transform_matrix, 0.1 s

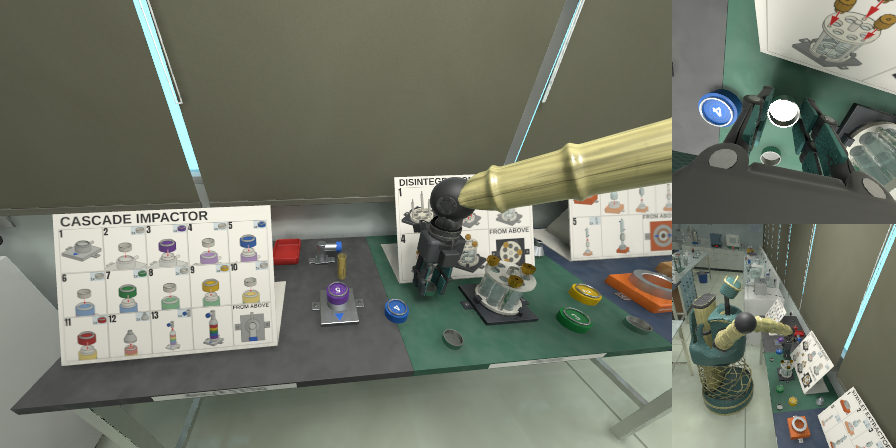R 579 -164 57, 0 0 -100, 23 -97 0, 37. Base. Camera 139 11 471, 85 12 -51, 14 -99 0
matrix: 0.974 0.227 0.004 0.579 0.227 -0.974 0.001 -0.164 0.004 0.000 -1.000 0.057; gripper: 0.037
base: 0.000 0.000 0.000

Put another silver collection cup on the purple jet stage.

matrix: 0.974 0.227 0.002 0.568 0.227 -0.974 0.000 -0.113 0.002 0.001 -1.000 0.075; gripper: 0.031
